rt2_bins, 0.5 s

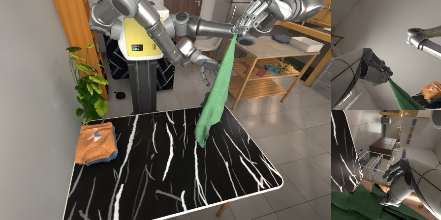R 521 285 1058, 87 0 -50, 0 100 0, 50, tips 13 18 134, 25 84 136, 7 84 136, -12 84 131. L 620 252 1322, 6 -70 -71, -7 71 -70, 0, tips 20 -55 130, 28 -57 137, 6 -45 132, -11 -51 132. Base. Camera 1094 -113 1461, -71 20 -67, 23 97 4

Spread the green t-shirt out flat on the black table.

0 152 128 115 128 128 128 132 128 128 128 128 128 128 128 128 128 128 128 128 128 128 128 128 128 128 255 128 128 128 128 128 128 128 128 128 128 128 128 128 128 128
